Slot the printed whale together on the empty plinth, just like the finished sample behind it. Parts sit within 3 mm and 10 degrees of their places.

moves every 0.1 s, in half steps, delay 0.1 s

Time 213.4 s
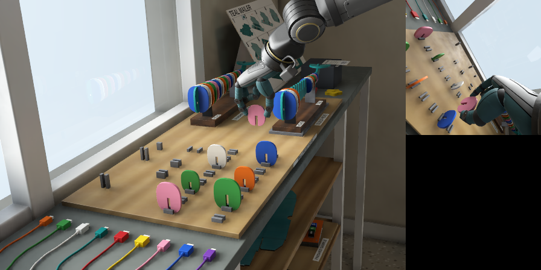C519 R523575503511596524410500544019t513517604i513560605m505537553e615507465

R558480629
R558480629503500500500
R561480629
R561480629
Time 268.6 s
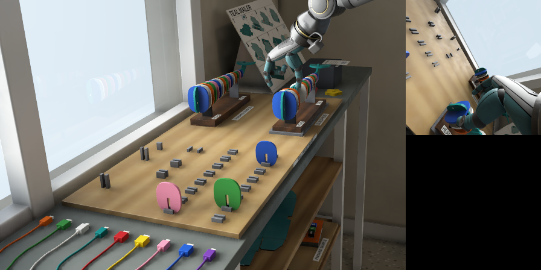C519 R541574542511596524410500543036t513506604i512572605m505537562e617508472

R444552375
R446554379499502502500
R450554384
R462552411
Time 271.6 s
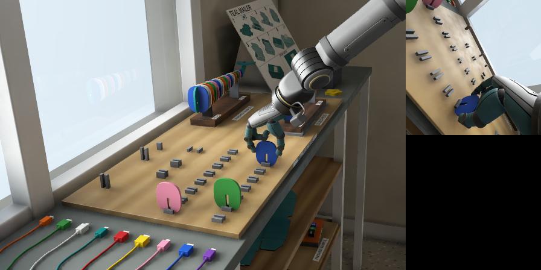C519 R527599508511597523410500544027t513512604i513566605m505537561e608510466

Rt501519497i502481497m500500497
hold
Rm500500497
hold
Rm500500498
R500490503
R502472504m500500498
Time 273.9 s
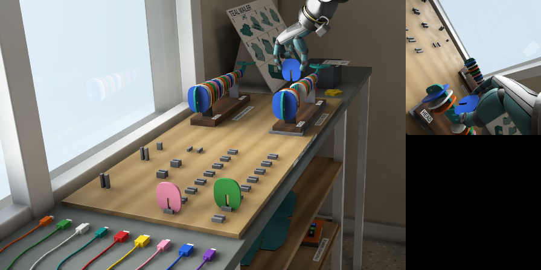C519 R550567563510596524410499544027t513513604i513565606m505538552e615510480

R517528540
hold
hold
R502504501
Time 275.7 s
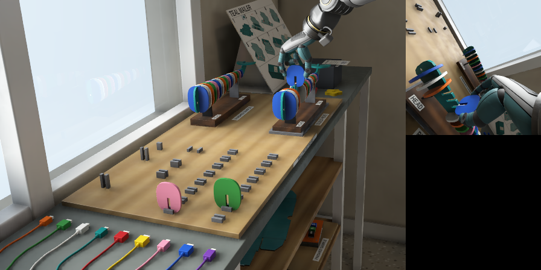C519 R554575572510596524410498544026t512513604i513565606m505538552e613513487

hold
R500504500
R500500500t502514498i501486498
Rt501505500i500495500
Rt500499500i500501500
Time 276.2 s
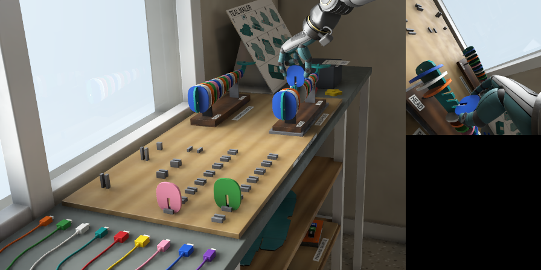C519 R554575572510596524410498544027t513513604i513566606m505538552e614513487

Rt500499500
Rt500498500i501502500
Rt500498500
Rt500496500i500504500m500500502
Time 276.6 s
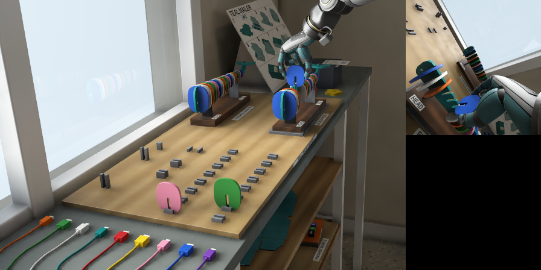C519 R554575572510596524410499544030t513510605i513568606m505538552e614513487

Rt500497500m500499505
R499498502
Rm500500505
Rm500500505
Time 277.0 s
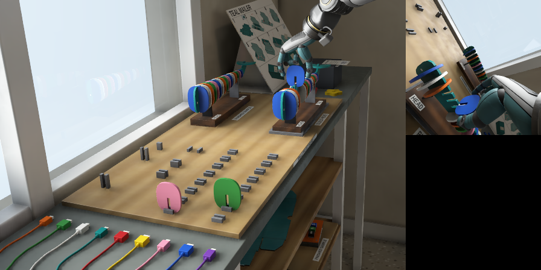C519 R554575572510597524410499544034t512507605i513571606m505537557e614513487

R500498500
R500496500m500499503
hold
R500498503m500500501
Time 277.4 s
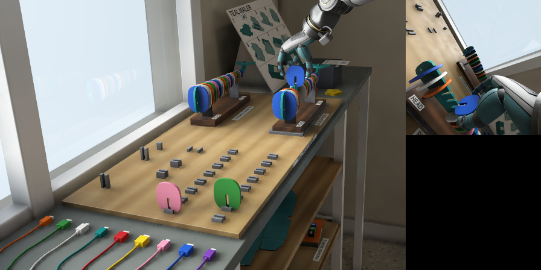C519 R554574572510597524410499544035t512507605i513572606m505536562e614513487

R499504502t500501500
R499512502
R500522500
R500530500
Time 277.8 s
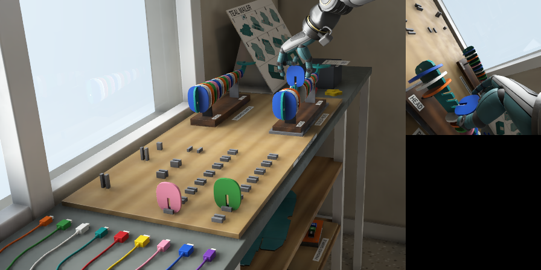C519 R554575573510596524410498544034t512507605i513572606m505537561e613513487

R502538501
R502542501
R502544501
R500544500m499500504
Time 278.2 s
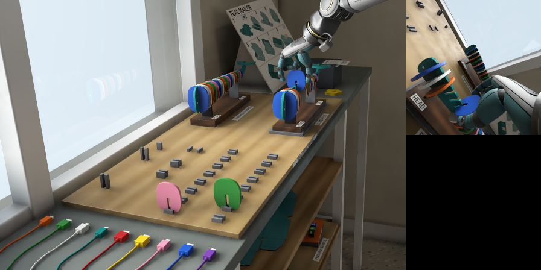C519 R554579573510596525410498544034t513507605i513572606m506537559e613514488

R500536500m499500505
R500526500
Rm500501505
Rm500501505
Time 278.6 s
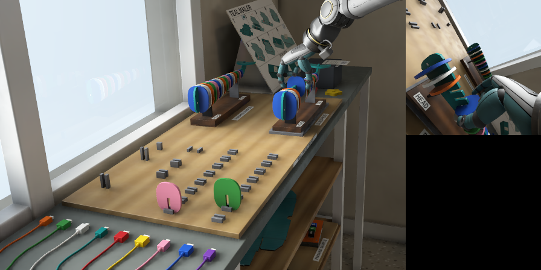C519 R554582573510596525410498544034t513508605i513572606m505536560e613514488

Rm500501505
Rm500500505
R500520500m500500505
R498534499m500500505
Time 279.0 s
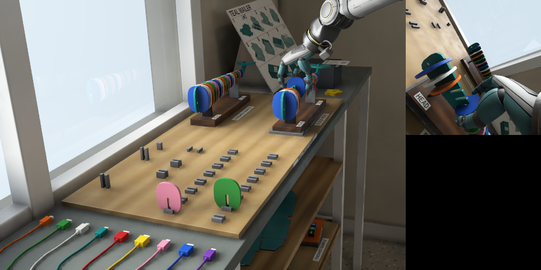C519 R554582573510596525410498544034t513508605i513572606m505536561e613514488

R498544499m500500505
R500546500
R500540500
R502532501m500501505
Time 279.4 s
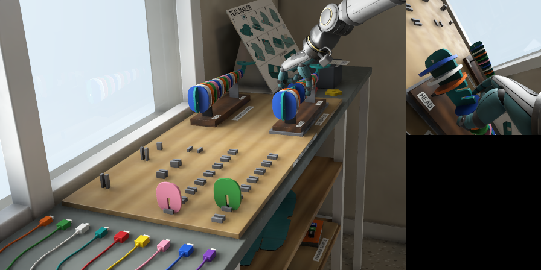C519 R554587572510596525410498544034t513508605i513572606m505536562e613515489

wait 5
Rm500501507
hold
hold
R501498498
R500472497
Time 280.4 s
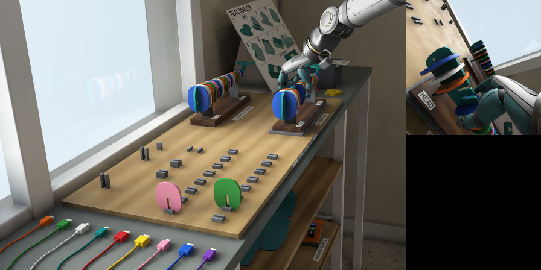C519 R554587573510596525410497544034t513508605i513572606m505536561e613515490

R496436492m500501507
R486406482t500498500i500502500m500500504
R465414451m500500497
R442446418t500498500m500499495
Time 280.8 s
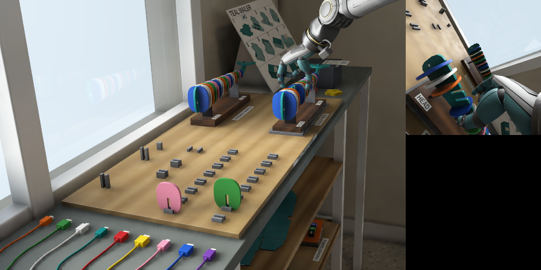C519 R553580571510596524410499544034t513507605i513572606m505537568e613514487

R424476395500500497500
R417492384m500500497
R416498382
R416502382
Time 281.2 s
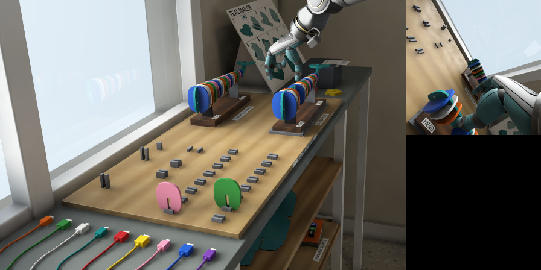C519 R543573557511596524410499544036t512506605i513573606m505536563e613510479

R416508382
R416514382
R416518382
R416520382
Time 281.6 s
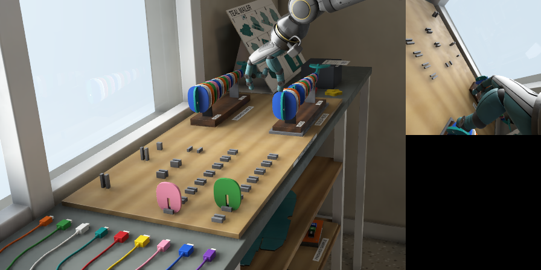C519 R530574537512596524410500544037t512505605i513573606m505537562e611510472

R416520382
R416520382
R416520382
R416520382
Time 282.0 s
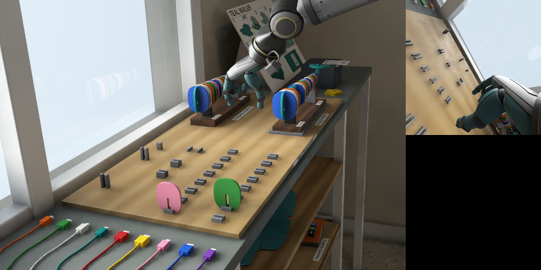C519 R516577518512596524410500544037t512505605i513573606m505537562e605511468

R418520383
R418522383497500500500
R418520383
R418520383
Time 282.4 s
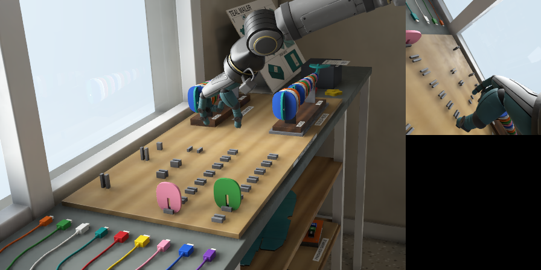C519 R503580498512596524410500544037t512505605i513573606m505537562e597515463

R418520383
R418520383
R420520387
R425522393
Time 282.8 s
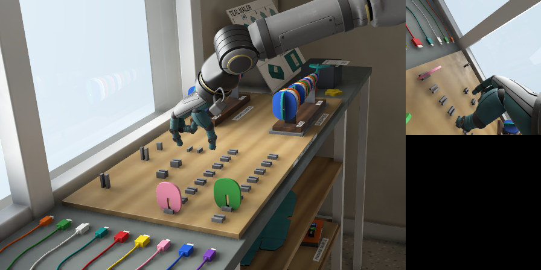C519 R490583479512597523410500544037t512505605i513573606m505537562e586523457

R443526417
R461530445
R481524473
hold
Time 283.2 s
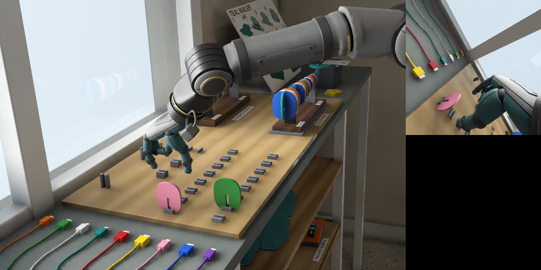C519 R479588464512597523410500545037t512505605i513573606m505537562e576535451

R497504498
hold
hold
hold
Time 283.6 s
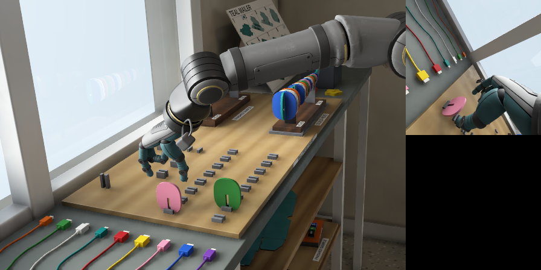C519 R478590462511597523410500544037t512505605i513573606m505537562e575537451

hold
hold
hold
R502498504
R504498505
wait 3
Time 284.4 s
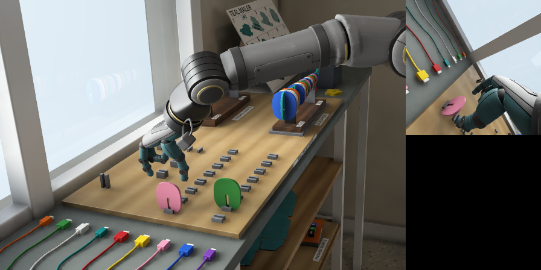C519 R478589463511597523410500544037t512505605i513573606m505537562e576537451

hold
R501518498
R500536497500498500500
R500550497
R501550498
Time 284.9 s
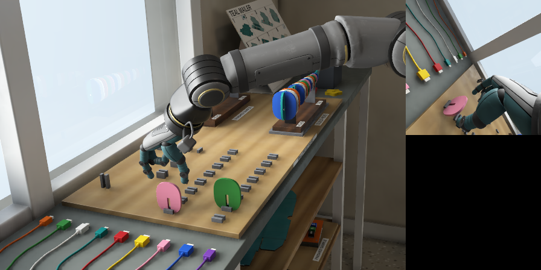C519 R478592462511597523410500544037t512505605i513573606m505537562e575537450

R503536500
hold
R502506501
Rt500502500i500499500
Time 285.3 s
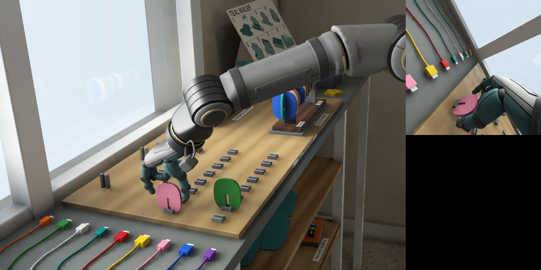C519 R478598462511597523410500544037t512505605i513573606m505537562e575538450

Rt500505500i500497500
hold
Rt500504500i500497500
Rt500504500i500496500
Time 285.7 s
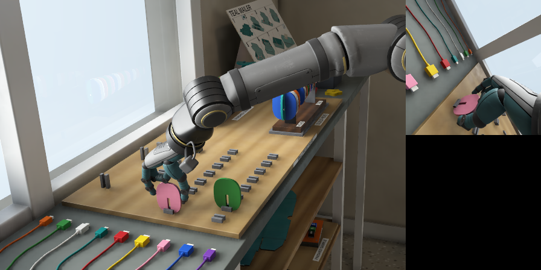C519 R478599462511597523410500544032t512509605i513571606m505537562e575538450

Rt500504500
Rt501500500i500500499
Rt501506499i501493499m500500499
Rt501513498i501486498m500500497
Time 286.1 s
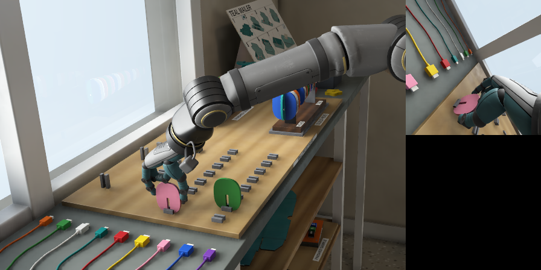C519 R478599462511597523410500544030t513511605i513570605m505537562e575538450

Rt501518497i502483498
Rm500500497
Rt501519497i502481497m500500497
hold
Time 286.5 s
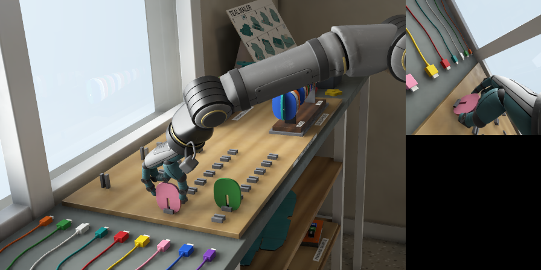C519 R478599462511597523410500544027t513512604i514568605m505537559e575538450

Rm500500497
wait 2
R502478504m500500498
R508458513
R527446541
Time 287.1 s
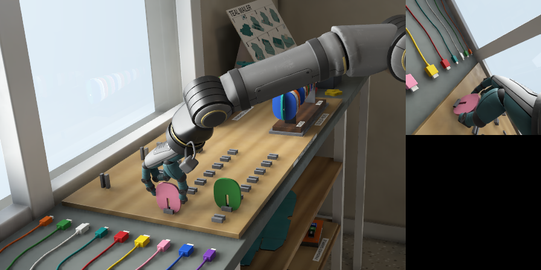C519 R478598462511597523410500544027t513512604i514568605m505537555e575538450

R550450570m500501498
R569456597
R580460610
R583460616
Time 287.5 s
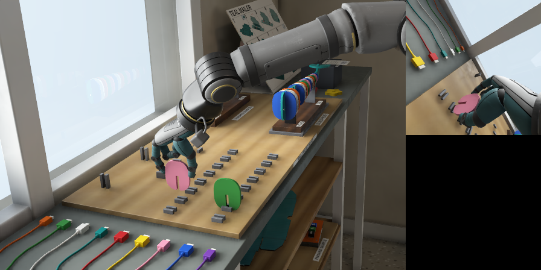C519 R484590471511597523410500543028t513512604i514568605m505538553e581529453

R584462618
R584462618
R584462618
R585462617503500500500
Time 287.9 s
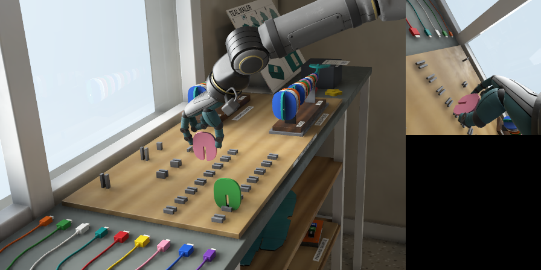C519 R497584490511597523410500543028t513512604i514568605m505538552e592518460

R585462617
R585464617
R582462617
R582462617
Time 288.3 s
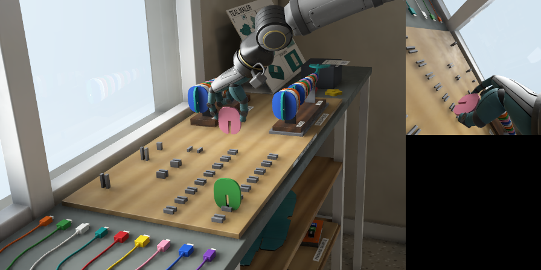C519 R511578509511596524410499543028t513512604i514568605m505538552e603512465

R582462617
R584462618
R584464618
R584466618
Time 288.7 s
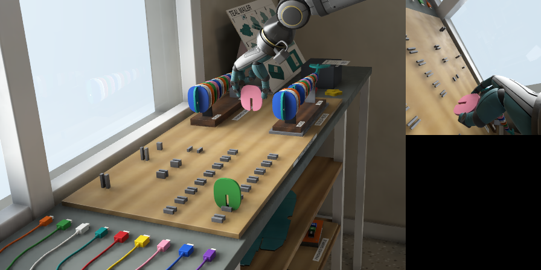C519 R524572527511596524410499543028t513512604i514568605m505538552e610509469

R584470618
R584480618503500500500
R585488620
R585496617
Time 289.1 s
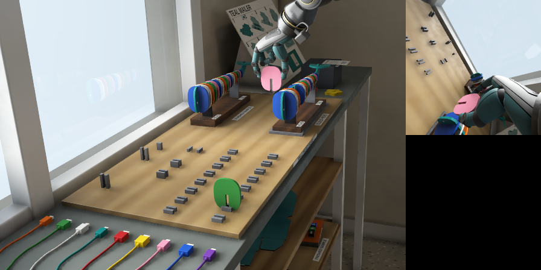C519 R537567547511596524410499543028t513512604i514568605m505538552e613509474

R580500610502500501500
R560514586
R539524557
R520524530
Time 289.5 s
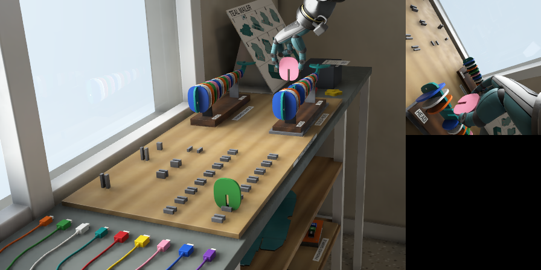C519 R550567564511596525410499543028t513512604i514568605m505538552e614511480

hold
R502506504
R502502501
hold
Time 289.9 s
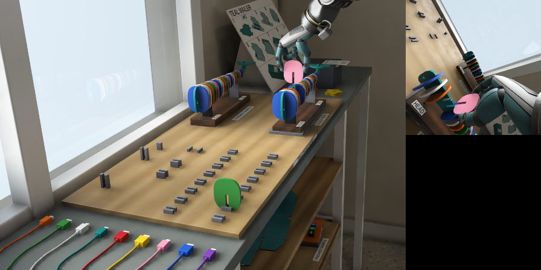C519 R552570568510596525410498543028t513512604i514568605m505538552e614512483

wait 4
R498500499
Rt502519496
hold
hold
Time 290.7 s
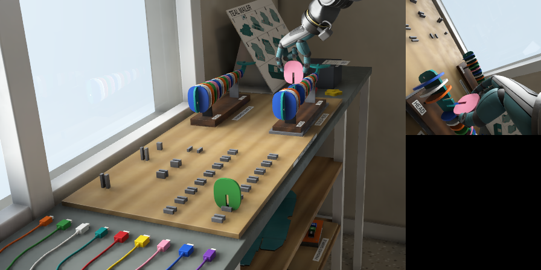C519 R552571568510596526410498543028t513512604i514568605m505538552e614511483

R497504500496502499500
R497506500494502498500
R496512502494502498500
R498514503
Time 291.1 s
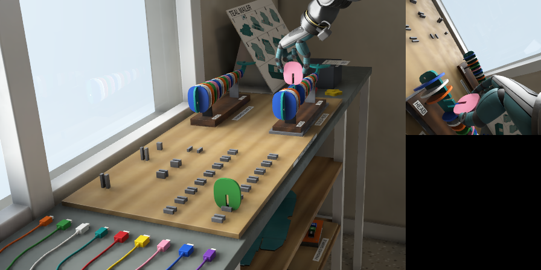C519 R552571568511597524410500544028t513513604i514568605m505538552e613512483

R499518502
R500520500498500499500
R500516500
hold
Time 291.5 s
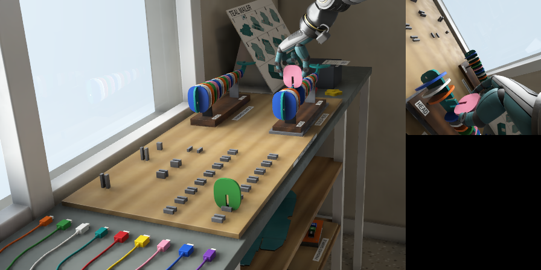C519 R552574568512597522410501544028t513513604i513568605m505538552e613512484

hold
hold
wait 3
R500508503
R502508504
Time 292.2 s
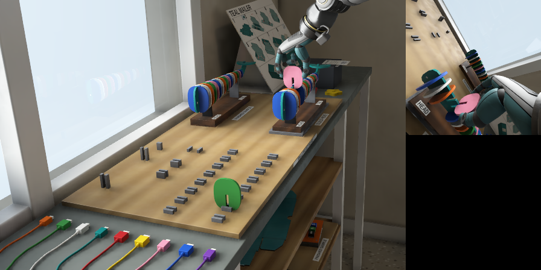C519 R552574568512597522410501544028t513513604i513568605m505538552e612513484

R502516504
R500524503
R500534500
R500542500
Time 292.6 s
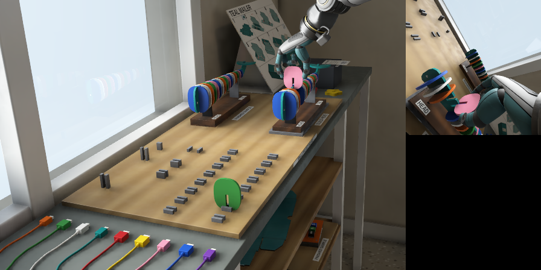C519 R552575568512597522410501544028t512513604i513568605m505538552e612513485

R500544500
R500542500t504519497i501481497
R500532500
hold
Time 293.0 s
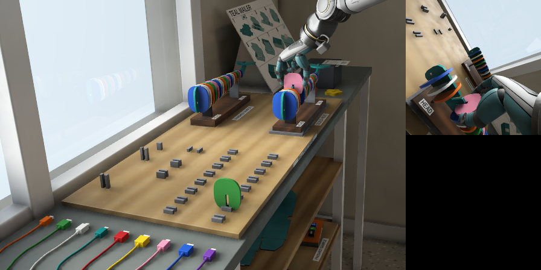C519 R552580568512597523410501544028t513512604i513568605m505538552e612513485

hold
hold
hold
hold
hold
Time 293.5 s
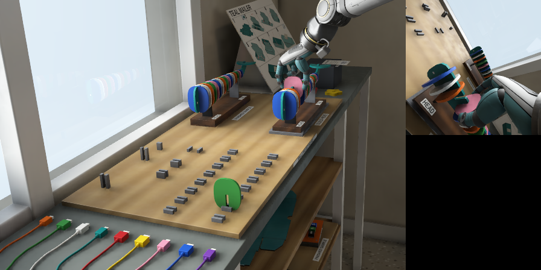C519 R552581568512597523410501544028t514512604i512568605m505538552e612513486

R500524503t501510499i501491499
R502536501t500500499i500499500
R502544501t500499500i500501500
R502546501500500500500t500499500i500501500
R502546501t500499500i500502500
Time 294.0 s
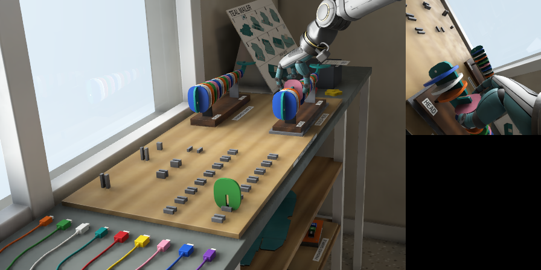C519 R552584568512597523410500544031t513510604i512569605m505538552e611514486

R502542501t500498500i500503500
Rt501496500i500504500
R503524500i500502500
hold
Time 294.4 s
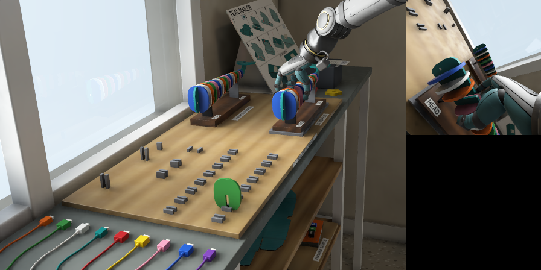C519 R552588569511597524410499544035t513508604i512572605m505538551e611514487

Rt500499500
Rt500501500m500499502
Rt500501500
R504524501
hold
Rm500499503
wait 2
R504502501
R504478498
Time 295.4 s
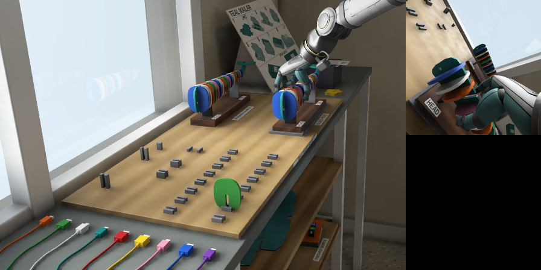C519 R552588568510597524410499544036t514506604i512573605m506538552e611514487

R501440496
R495406486t499497500i500502500m499500503
R478410453i501502500m500500504
R462438418m500500505
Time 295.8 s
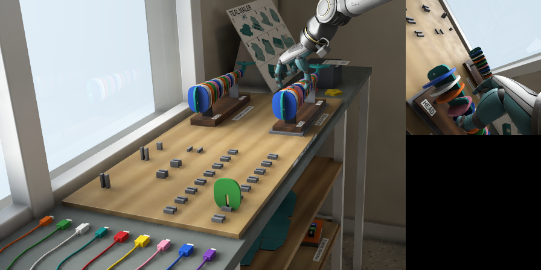C519 R552579567511597523410500544037t514505604i512573605m505537555e612513485

R448468390m500500505
R443486377m500500504
R441498373
R441506370
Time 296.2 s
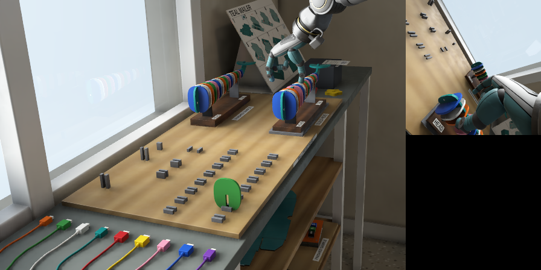C519 R544573550512597523410500544040t513503604i513575605m505537561e615509476

R439512371m500500501
R441516373
R441520373
R441520373
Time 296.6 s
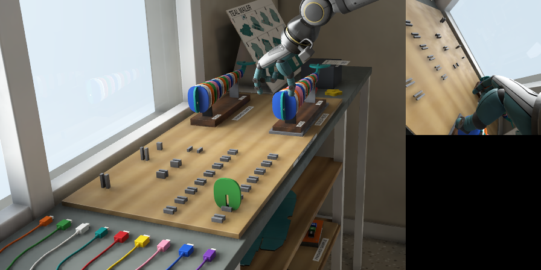C519 R534575529512597523410500544040t513503604i513575605m505537562e617507469

R441522373
R441522373
R441522373
R441520373
